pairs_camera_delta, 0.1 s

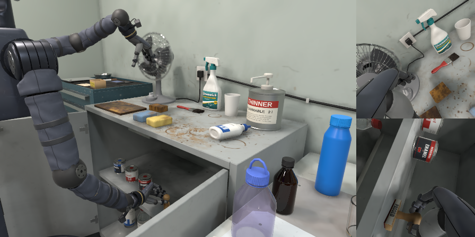R -63 372 1098, 90 33 30, -16 -39 91, 19, tips 15 28 124, 24 59 125, 7 66 125, -10 43 56, -22 42 51. L -162 -259 1125, 0 96 28, -72 19 -67, 96, tips 15 12 123, 21 -106 124, 4 -106 125, -13 -107 122, -28 -104 102. Camera 1202, 0 -96 -28

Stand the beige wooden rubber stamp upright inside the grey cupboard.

R: position x=+0 y=+1 z=-1 rotation rx=-0.1 ry=+0.0 rz=+0.0 grip=-15 thumb thumb_x=+0 thumb_y=+6 thumb_z=-1 index index_x=+0 index_y=-2 index_z=+0 middle middle_x=+0 middle_y=-5 middle_z=-1 ring ring_x=+0 ring_y=-1 ring_z=+0 little little_x=+0 little_y=+0 little_z=+0 | L: position x=+0 y=+0 z=+0
